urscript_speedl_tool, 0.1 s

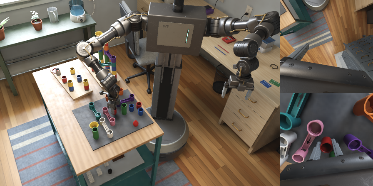R -136 1326 1144, 0 100 0, 21 0 98, 35. L 527 949 933, 0 100 -1, 99 0 -11, 110. Base. Camera 1368, 2 71 70, 100 -3 0

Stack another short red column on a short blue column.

speedl(in_tool([0.000, 0.001, -0.071, 0.00, 0.00, 0.00]), a=5) # right
rq_move(253) # right
speedl(in_tool([0.000, 0.000, 0.000, 0.00, 0.00, 0.00]), a=5) # left
rq_move(0) # left
set_base([0.000, 0.000, 0.00])
